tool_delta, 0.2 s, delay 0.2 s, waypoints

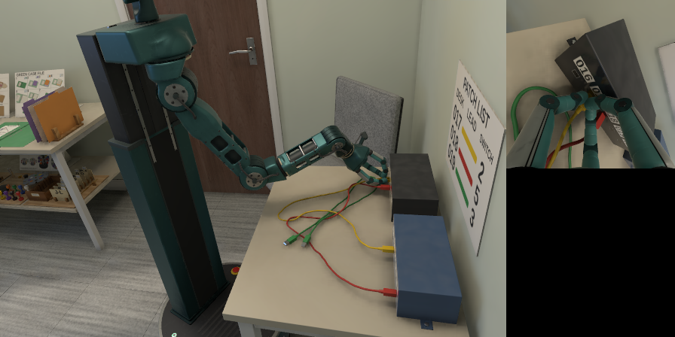R 336 695 1033, 76 62 -19, 9 -39 -92, 3, tips 0 -14 151, -2 -1 143, -13 7 152. Base. Camera 744, -7 50 86, 99 14 0

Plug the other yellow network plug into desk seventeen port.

R500500500500498500501t500498500i502501500m498502500 B500500500
